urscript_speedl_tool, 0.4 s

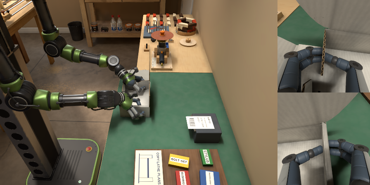R 1 786 794, 73 68 -3, -6 2 -100, 10, tips 0 -9 125, 12 17 130, -12 20 128. L 18 796 1008, 81 58 1, 0 1 -100, 0, tips 0 5 126, 12 -9 130, -12 -9 131. Base. Camera 813, -2 64 77, 100 3 0

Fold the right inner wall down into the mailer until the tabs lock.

speedl(in_tool([-0.004, 0.001, 0.005, 0.00, 0.08, 0.00]), a=5) # right
rq_move(255) # right
set_thumb([0.000, 0.000, 0.000]) # right
set_index([0.000, 0.000, 0.000]) # right
set_middle([0.000, -0.003, 0.001]) # right
speedl(in_tool([0.000, -0.001, -0.001, 0.00, 0.00, 0.00]), a=5) # left
rq_move(255) # left
set_thumb([0.000, 0.000, 0.000]) # left
set_index([0.000, 0.000, 0.000]) # left
set_middle([0.000, 0.000, 0.000]) # left
set_base([0.000, 0.000, 0.000])
